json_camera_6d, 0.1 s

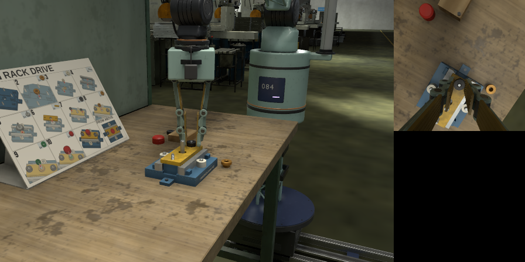R -15 16 1027, -1 96 30, 100 2 -2, 26. Base. Camera 401, 1 -96 -30
{"arm": {"position": [-0.015, 0.016, 1.027], "rotation": [0.028, -0.296, 0.955, 1.000, 0.016, -0.024], "gripper": 0.026}, "base": [0.000, 0.000, 0.000]}

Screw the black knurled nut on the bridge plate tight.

{"arm": {"position": [-0.015, 0.015, 1.027], "rotation": [0.028, -0.296, 0.955, 1.000, 0.016, -0.024], "gripper": 0.036}, "base": [0.000, 0.000, 0.000]}
